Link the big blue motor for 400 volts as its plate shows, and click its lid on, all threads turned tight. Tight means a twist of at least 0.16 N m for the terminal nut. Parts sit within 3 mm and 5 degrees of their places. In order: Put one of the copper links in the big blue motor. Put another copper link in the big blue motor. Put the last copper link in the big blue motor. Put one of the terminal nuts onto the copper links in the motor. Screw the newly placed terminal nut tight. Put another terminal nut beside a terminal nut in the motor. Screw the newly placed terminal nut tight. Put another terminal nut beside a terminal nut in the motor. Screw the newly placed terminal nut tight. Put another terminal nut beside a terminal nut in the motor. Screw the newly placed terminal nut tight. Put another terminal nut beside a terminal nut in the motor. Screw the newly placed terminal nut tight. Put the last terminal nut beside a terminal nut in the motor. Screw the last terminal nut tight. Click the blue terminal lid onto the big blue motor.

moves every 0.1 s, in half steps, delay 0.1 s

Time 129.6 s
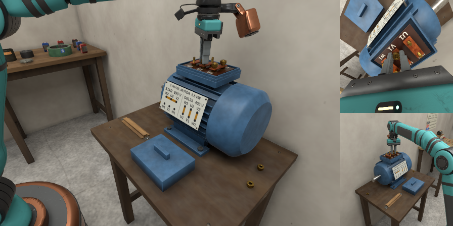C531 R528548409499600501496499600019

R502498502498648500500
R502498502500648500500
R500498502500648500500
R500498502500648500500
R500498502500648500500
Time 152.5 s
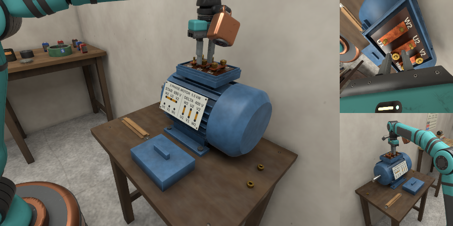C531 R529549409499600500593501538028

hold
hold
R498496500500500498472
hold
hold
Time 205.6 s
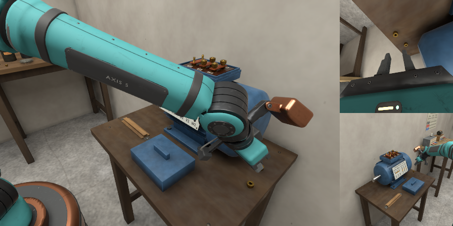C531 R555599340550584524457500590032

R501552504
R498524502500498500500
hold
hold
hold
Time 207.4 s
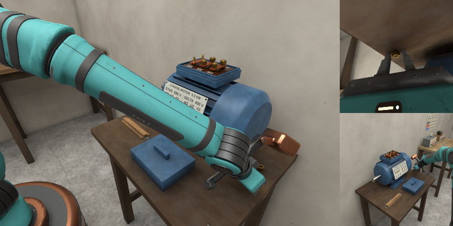C531 R559621344549583528451500587032

R498498500500500500468
hold
hold
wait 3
R496478491
R491454477
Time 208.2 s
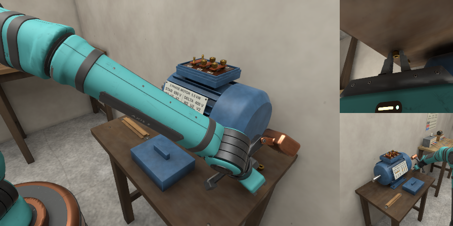C531 R559621344549583528451500587018

R481416465
R468386462
R450366478500498498500
R432358503500496500500
R420354527500492500500
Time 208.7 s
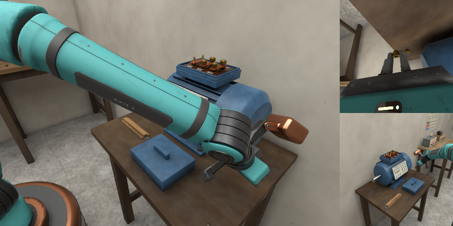C531 R554604338549582528451500587018

R415354540500492500500
R415358548500490500500
R415360557500490500500
R421364570500490500500
R424368583500490500500
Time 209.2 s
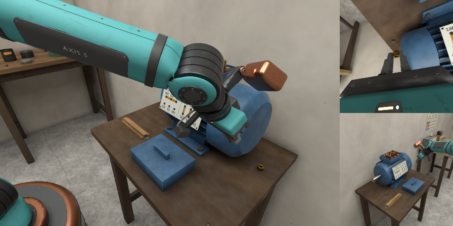C531 R538576347548582531446500584018

R432376599500490500500
R437384613500488500500
R447396627502488500500
R456406638502488500500
R464422648502490500500
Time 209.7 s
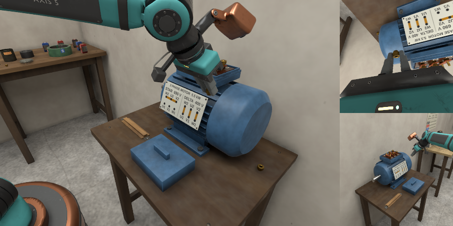C531 R526553367545583534440500580018

R475432656500490500500
R484448662500492500500
R489456666502492498500
R494466663
R497472651
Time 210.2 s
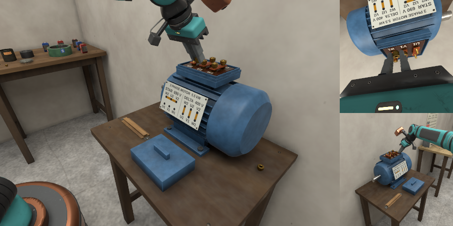C531 R522541398543583536435500576018

R498490618
R499510578
R499516539
R498510516500500500500
hold
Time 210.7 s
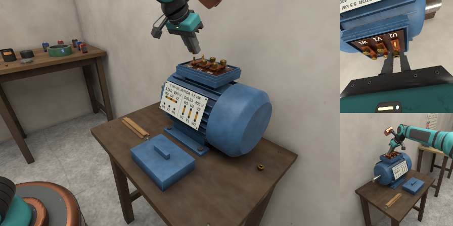C531 R522541418543582537434500576018

hold
hold
hold
hold
R498498498
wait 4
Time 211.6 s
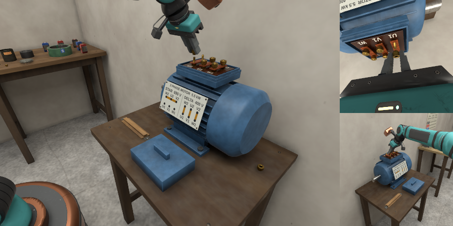C531 R522541418543583537435500576018

R498496500
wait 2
R498500500
R498504500
R498510500
R498512500
R498512500
R498512500
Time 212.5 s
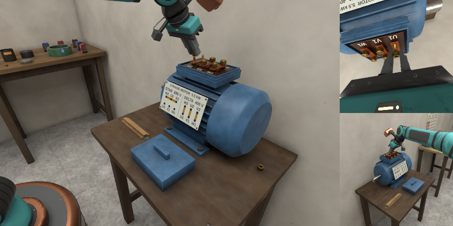C531 R522543418543583537435500576018

R498512500
R498514500
R498514500
R498512500
R498508500
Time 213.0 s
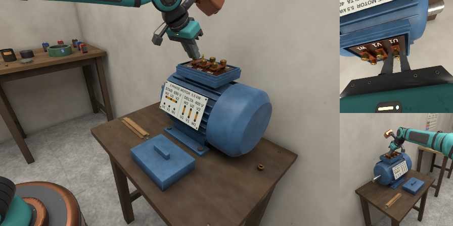C531 R522546418543583537435500576018

hold
hold
hold
R498498500500500500513
hold
hold
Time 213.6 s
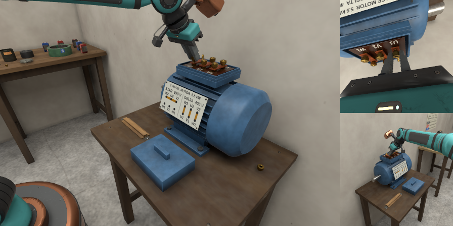C531 R522547418543583537435500576024

hold
R498498500495492505500
R498498500484474515500
R498500500470450524500
R498500502460426530500
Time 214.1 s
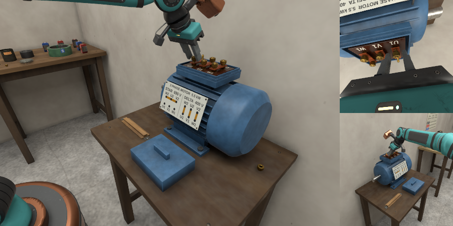C531 R522547418537586536430500571031

R496500501453406528500
R494500499450388523500
R495498497447378515500
R497498497445372506500
R496498499451368499500
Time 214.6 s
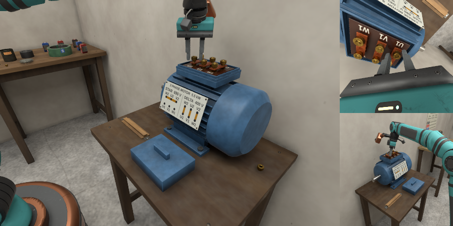C531 R522548417504598517401502510031

R496498499466364494500
R496496499482360496500
R498496500494358499500
R498498500498358500500
R498498500500358502500
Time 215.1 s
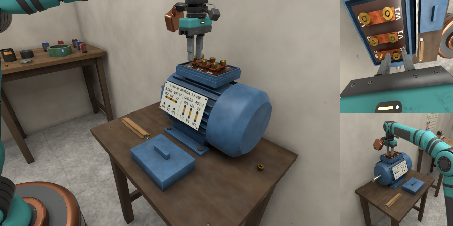C531 R521548417501600500434500425031

R498498500500398502500
R498498500500482502500
R498498500500566500469
R498498500500622500500
R498496500500642500500
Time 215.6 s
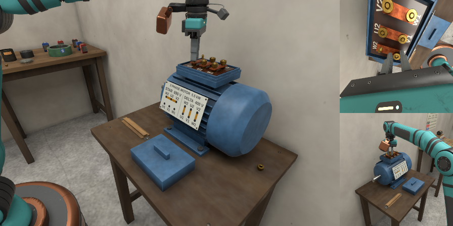C531 R522548417500600500459500409019

R498496502500646500500
R498496502500648498500
R498498502500648498500
R500498502500648498500
R500498502500646498500
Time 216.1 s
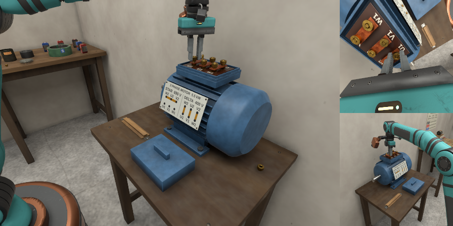C531 R521548417500600500401499486019

R500498502500646498500
R500498502500646498500
R500498502500648498500
R500498502500648498500
R502498502500648498500
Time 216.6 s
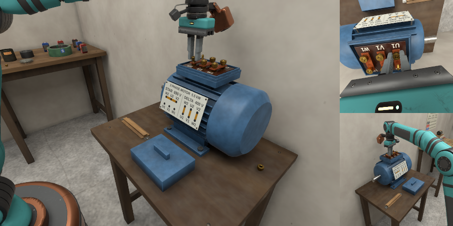C531 R521548417499600500435499576019

R502498502500648498500
R502498500498648498500
R502498500498646498500
R502498500498646500500
R502498500500646500500
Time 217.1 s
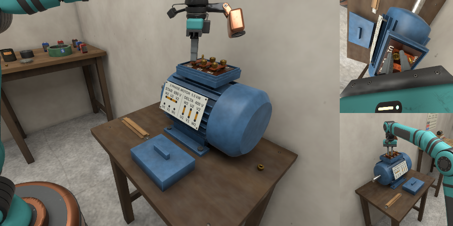C531 R521548417500600500531500595019

R500498500500648500500
R500498500500648498500
R500498498498648500500
R500498498500648500500
R500498498500646500500
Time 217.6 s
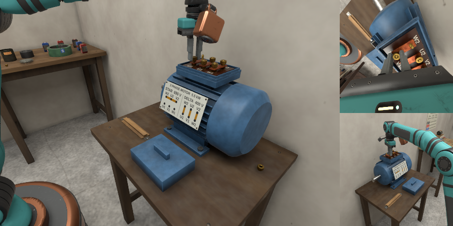C531 R521548418500600500597500524019

R500498498500646500500
R500498498500640500500
R498498498500602500500
R498496500500558500500
R498496500500522500500
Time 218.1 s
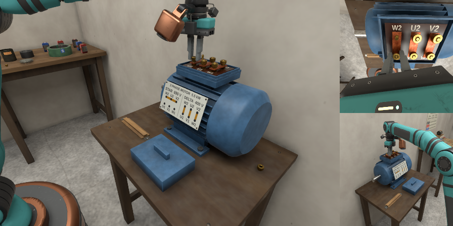C531 R521548418500600500579500438019

hold
hold
hold
R498496498500454500510
R498496498500410500509
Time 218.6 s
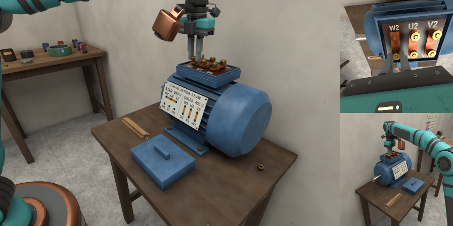C531 R521548417500600500575500434020

R498498500500370500500
R498498500500358500500
R498498500500354500500
R498498500500354498500
R498498500500352498500
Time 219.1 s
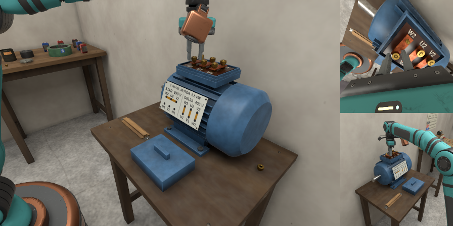C531 R522548417500600500599500515028

R498498500500352498500
R496496499498352498500
R498496500498354498500
R496496501500354498500
R498498500500354500500
